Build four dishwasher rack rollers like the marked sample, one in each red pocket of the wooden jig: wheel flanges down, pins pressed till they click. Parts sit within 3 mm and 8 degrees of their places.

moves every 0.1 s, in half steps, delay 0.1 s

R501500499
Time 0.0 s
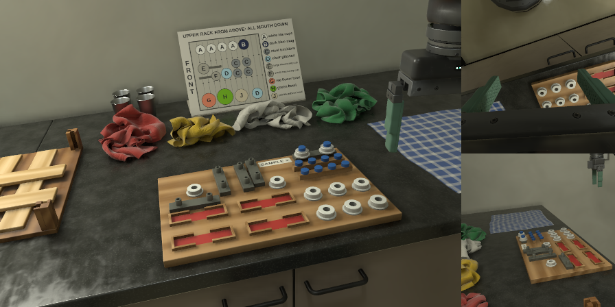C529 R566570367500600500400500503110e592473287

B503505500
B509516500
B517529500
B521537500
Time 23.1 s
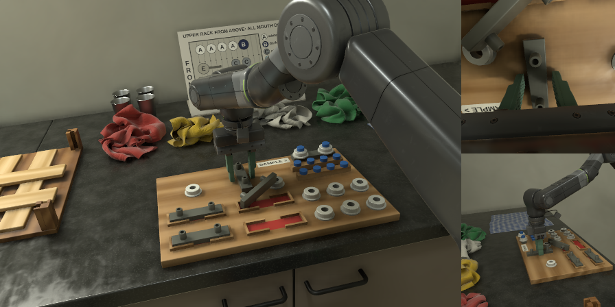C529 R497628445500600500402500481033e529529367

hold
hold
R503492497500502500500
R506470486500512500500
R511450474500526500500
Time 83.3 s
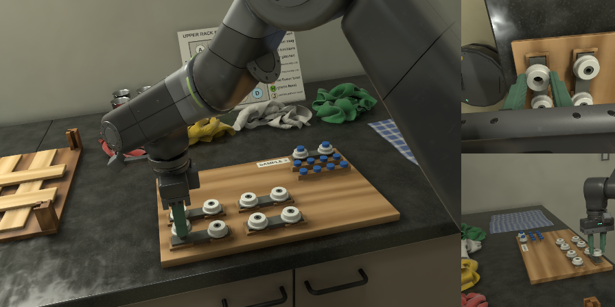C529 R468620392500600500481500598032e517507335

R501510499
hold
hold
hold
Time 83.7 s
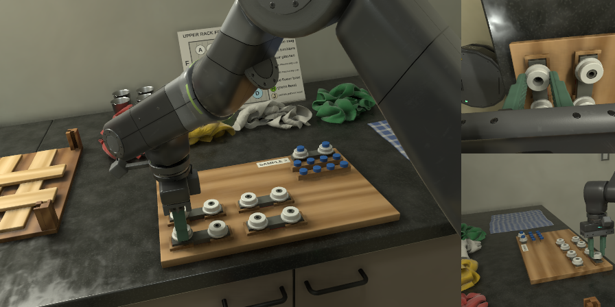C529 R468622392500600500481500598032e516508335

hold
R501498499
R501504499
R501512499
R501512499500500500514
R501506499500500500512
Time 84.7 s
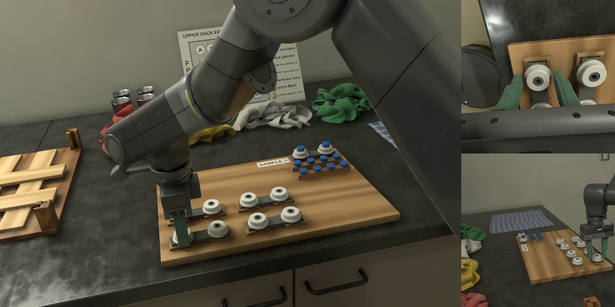C529 R468624392500600500481500598044e516509336

R526462517
R553476538
R578492557
R593498568
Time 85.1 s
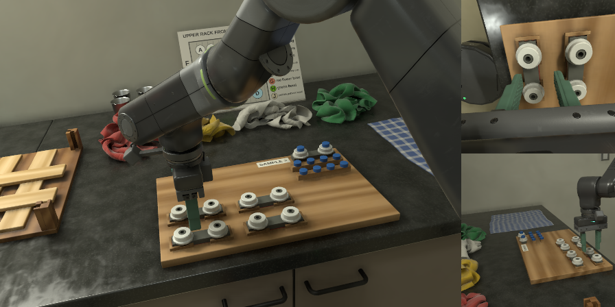C529 R475618398500600500481500598044e520506337

R597498572500500500486
R598498573
R598498573
R597498572
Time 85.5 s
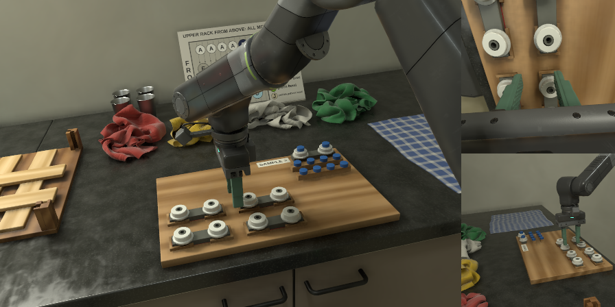C529 R496618414500600499480500598034e530506346

R597498572
R598498571
R598498571
R597498572
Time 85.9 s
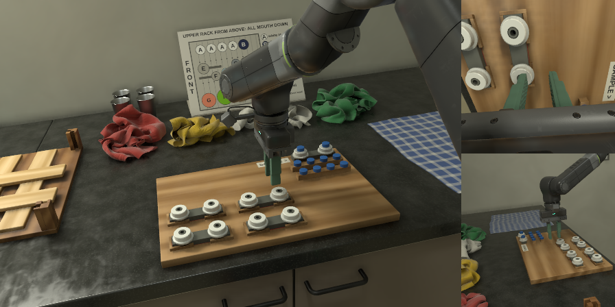C529 R517618430500600499480501598030e539508355

R584498561
R563500543
R537498526
hold
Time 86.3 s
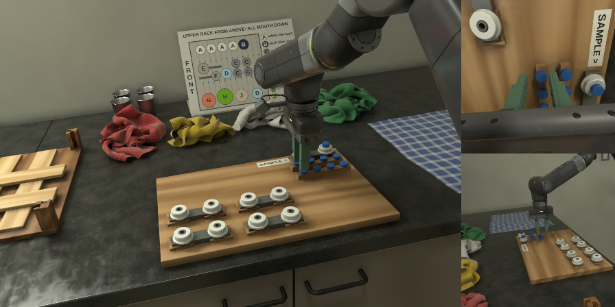C529 R533618442500600500481500598030e548511363

R503498500
hold
hold
R501514499
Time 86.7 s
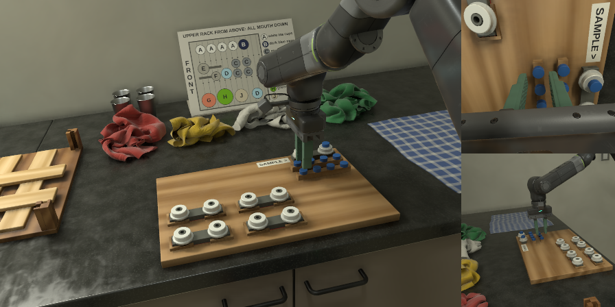C529 R534618442500600500480500598030e548512364

R501530499
R501530499
R501518499501500501470
hold
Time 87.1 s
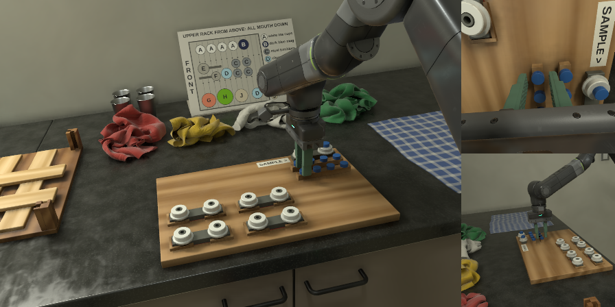C529 R534624443500600500481500598030e548514366

hold
hold
hold
hold
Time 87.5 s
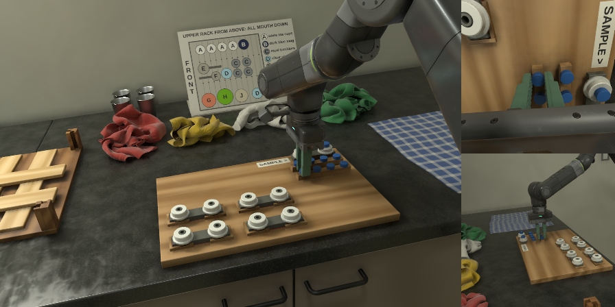C529 R534624442500600500481500598017e548514366

R501494499
R501472499
R499452496
R485454484
R465470470
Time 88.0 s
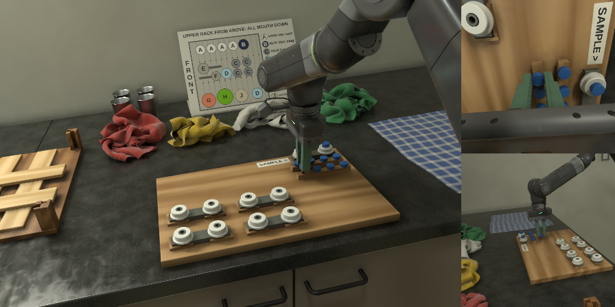C529 R534619442500600500481500598017e548512364

R439486450
R417494434
R406498425
R405498424500500500500
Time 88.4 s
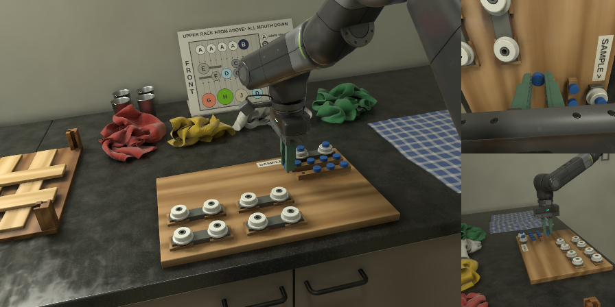C529 R521616433500600500481500598017e543507357

R407498423
R405498424
R405498424
R407500423
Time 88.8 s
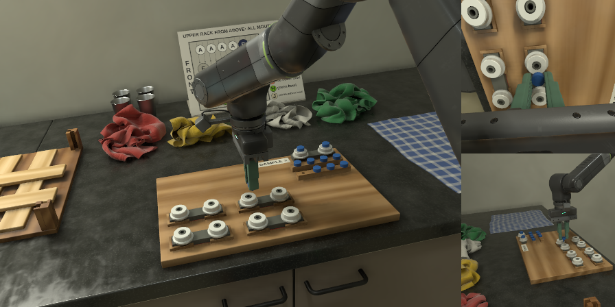C529 R500615417500600500481500598017e533504347

R408498424
R408498427
R413498430
R424498439
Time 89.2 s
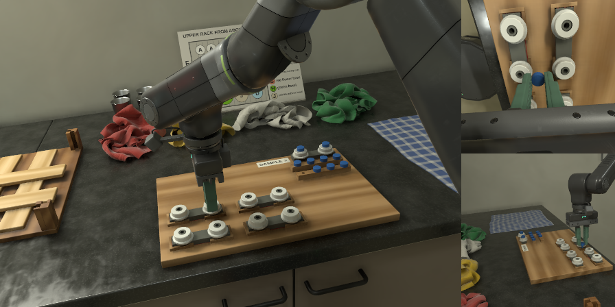C529 R479616401500600500481500598017e524504338

R454500461
R481502482
R496500496
hold
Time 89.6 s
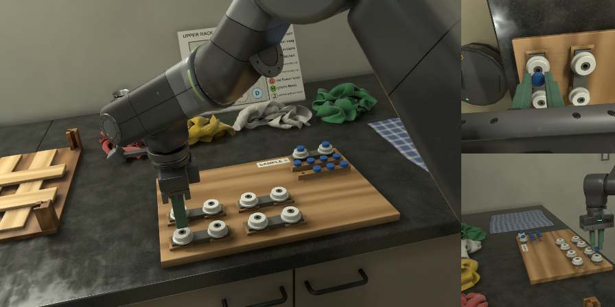C529 R468616392500600500481500598017e518506334

R501498499
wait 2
R501502499
R501508499
R501510499
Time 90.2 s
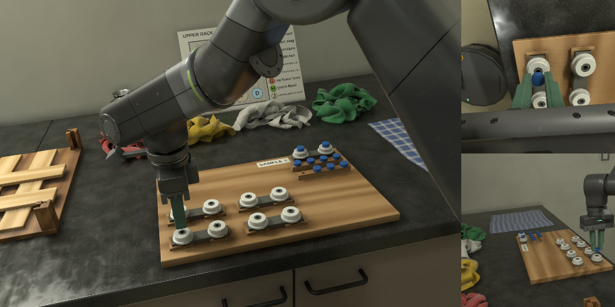C529 R468616392500600500481500598017e518506334

R503510497
R503510497
R501510499
R501510499
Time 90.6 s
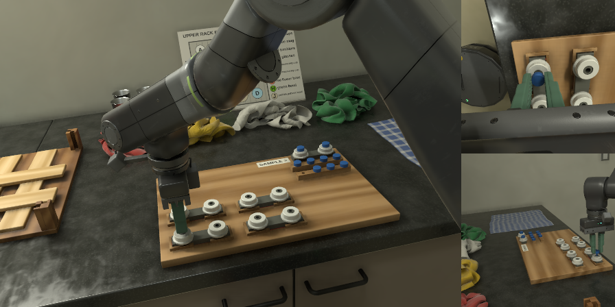C529 R468619392500600500481500598017e517507334

R501512499
R501514499
R501516499
R501518499
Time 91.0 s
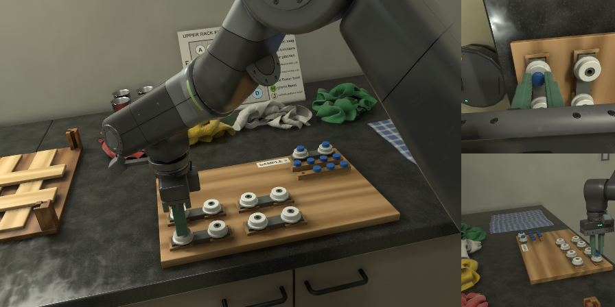C529 R468620392500600500481500598017e517508335

R501510499
R503500497
R503498497
hold
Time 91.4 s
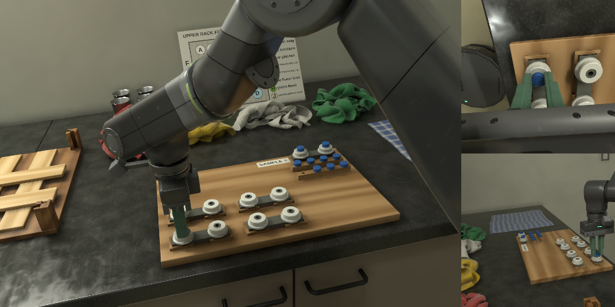C529 R468621392500600500481500598017e516508335

hold
hold
R501498499500500500514
R501498499500500500513
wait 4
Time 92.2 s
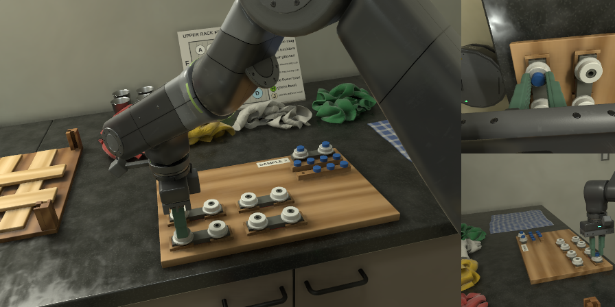C529 R468621392500600500481500598030e516508335

R503496497
R507482502
R514468509
R536472532
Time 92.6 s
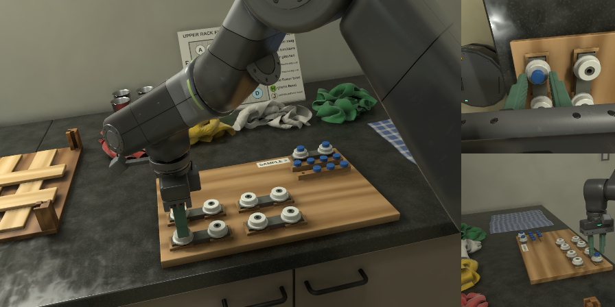C529 R468619393500600500480500598030e517507335

R562488557
R582498577
R590498583
R594498585
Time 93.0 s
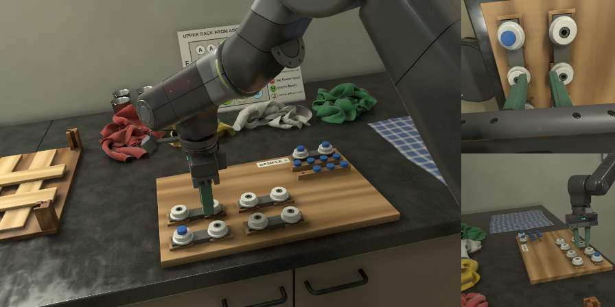C529 R482617406500600500481500598030e524506340

R594498585
R593500586
R593498586
R594498585
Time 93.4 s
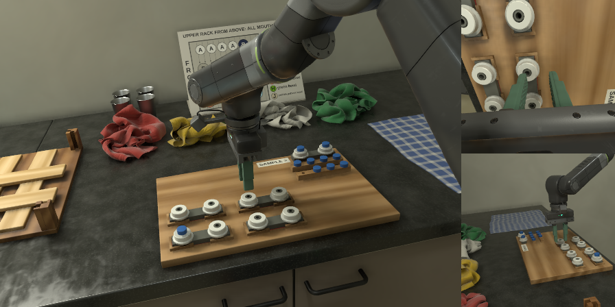C529 R502617425500600500480500598030e533508351

R596498586
R593498586
R590498583
R573504566
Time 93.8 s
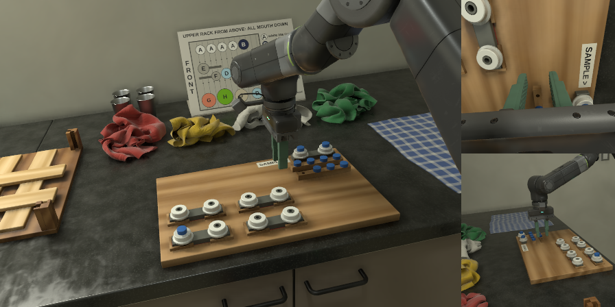C529 R522617444500600500481500598030e542514363

R551510545
R527508521
R511500506
hold
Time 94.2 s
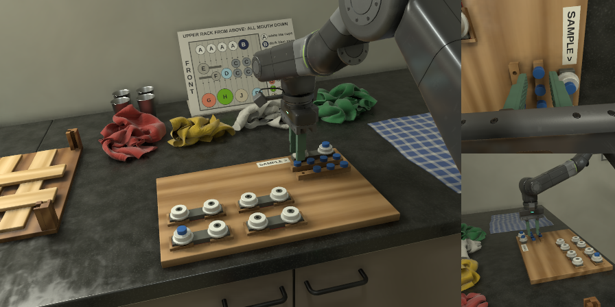C529 R532619452500600500480500598030e547519370

hold
R501516499
R501530499
R501530499
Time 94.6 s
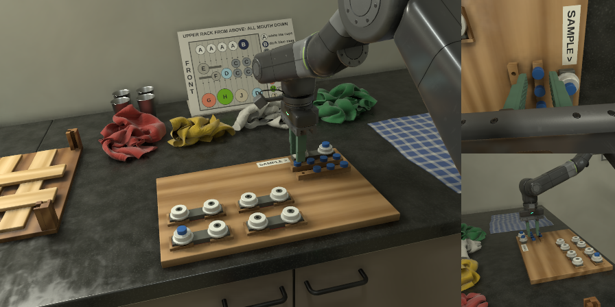C529 R532621452500600500480500598030e547520370

R500518497500500500470
R502508496
hold
hold
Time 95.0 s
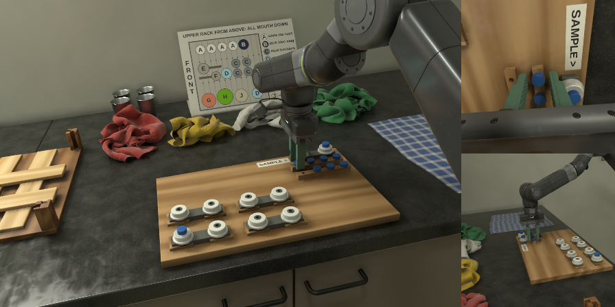C529 R532625452500600500480500598025e546522371

hold
hold
R501494499
R501472499
R499450496
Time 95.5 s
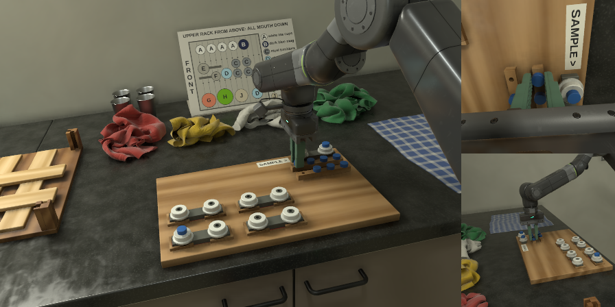C529 R532624452500600500480500598017e546522371

R487452479
R470470460
R447486432
R429494411
